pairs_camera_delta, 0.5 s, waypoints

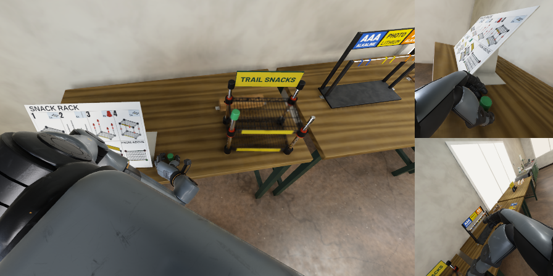R 582 56 270, -42 -50 75, 89 -39 24, 96, tips 17 -13 122, 29 106 123, 6 107 125, -18 107 121. L -168 86 840, 4 -39 92, 100 6 -2, 43, tips 17 -17 124, 26 -77 125, 6 -78 124, -13 -40 66. Base. Camera 780, 0 -53 -85

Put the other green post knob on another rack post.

R: position x=+0 y=+0 z=+0 thumb thumb_x=+0 thumb_y=+0 thumb_z=+0 index index_x=+0 index_y=-1 index_z=+1 middle middle_x=+0 middle_y=+0 middle_z=+0 ring ring_x=+0 ring_y=-1 ring_z=+1 | L: position x=+0 y=+1 z=+0 rotation rx=-0.1 ry=+0.1 rz=-0.1 grip=-17 thumb thumb_x=+0 thumb_y=-9 thumb_z=+0 index index_x=+0 index_y=+9 index_z=+0 middle middle_x=+0 middle_y=+9 middle_z=+0 ring ring_x=+0 ring_y=+0 ring_z=-1
